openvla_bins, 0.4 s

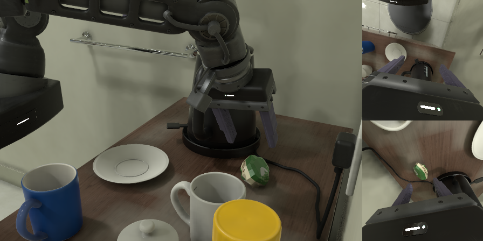R 125 28 651, 33 65 68, -86 -8 50, 66. L -78 -228 788, 0 91 42, 47 -37 80, 110. Camera 397, 0 -91 -42

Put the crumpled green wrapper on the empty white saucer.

129 133 131 129 128 132 164 128 128 128 128 128 128 255
